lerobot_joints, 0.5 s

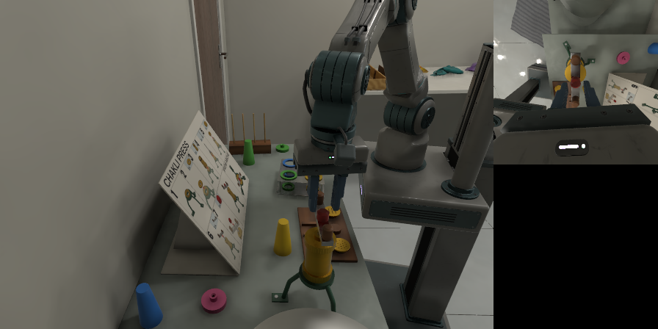R joints -50 31 24 81 -13 71 -31, 283 513 262, 0 0 -100, 96 29 0, 30. Torso joints 524. Base. Camera 291 984 607, 24 -83 -50, -97 -25 -4
{"j1.pos": -50.5, "j2.pos": 30.8, "j3.pos": 24.2, "j4.pos": 80.9, "j5.pos": -13.1, "j6.pos": 70.9, "j7.pos": -31.0, "grip.pos": 27, "t1.pos": 524.3, "forward.pos": 0.0, "left.pos": 0.0, "turn_left.pos": 0.0}

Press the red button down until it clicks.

{"j1.pos": -50.5, "j2.pos": 31.5, "j3.pos": 24.0, "j4.pos": 82.8, "j5.pos": -13.5, "j6.pos": 68.5, "j7.pos": -30.6, "grip.pos": 27, "t1.pos": 524.6, "forward.pos": 0.0, "left.pos": 0.0, "turn_left.pos": 0.0}
